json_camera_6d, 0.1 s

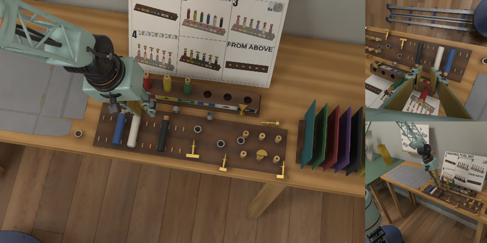R -107 -35 1290, 27 31 91, -96 2 28, 29. Base. Camera 1278, 0 -35 -94
{"arm": {"position": [-0.107, -0.035, 1.290], "rotation": [-0.072, 0.950, -0.305, -0.961, 0.017, 0.277], "gripper": 0.029}, "base": [0.000, 0.000, 0.000]}

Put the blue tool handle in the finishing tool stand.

{"arm": {"position": [-0.132, -0.030, 1.290], "rotation": [-0.123, 0.843, -0.524, -0.977, -0.011, 0.212], "gripper": 0.029}, "base": [0.000, 0.000, 0.000]}
